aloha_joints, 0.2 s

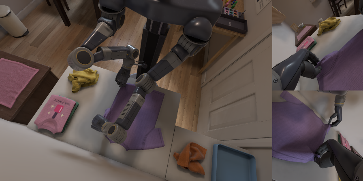R joints -1 85 -132 133 38 -98 144, 263 -72 829, 0 -9 -100, 100 2 0, 0, tips 16 42 123, 21 58 125, 4 56 125, -12 52 122, -28 54 109. L joints -30 61 37 39 10 -94 -90, 558 -80 844, -1 -9 -100, 17 98 -9, 3, tips 16 -40 122, 21 -59 125, 4 -57 124, -12 -54 122, -28 -56 109. Torso joints 547. Base. Camera 628 104 1615, -41 -9 -91, -37 93 7
[-0.516, 1.061, 0.650, 0.681, 0.178, -1.644, -1.570, 0.03, 0.016, -0.040, 0.122, 0.021, -0.059, 0.125, 0.004, -0.057, 0.124, -0.012, -0.054, 0.122, -0.028, -0.056, 0.109, -0.021, 1.489, -2.298, 2.323, 0.656, -1.704, 2.511, 0.00, 0.016, 0.042, 0.123, 0.021, 0.058, 0.125, 0.004, 0.056, 0.125, -0.012, 0.052, 0.122, -0.028, 0.054, 0.109, 0.547, 0.000, 0.000, 0.000]

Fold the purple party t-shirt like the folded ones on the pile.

[-0.516, 1.039, 0.676, 0.778, 0.206, -1.701, -1.553, 0.00, 0.016, -0.045, 0.121, 0.021, -0.055, 0.124, 0.004, -0.056, 0.124, -0.012, -0.054, 0.122, -0.028, -0.056, 0.109, -0.078, 1.496, -2.201, 2.295, 0.781, -1.768, 2.460, 0.00, 0.016, 0.048, 0.121, 0.020, 0.052, 0.124, 0.004, 0.055, 0.124, -0.012, 0.053, 0.122, -0.028, 0.054, 0.109, 0.547, 0.000, 0.000, 0.000]
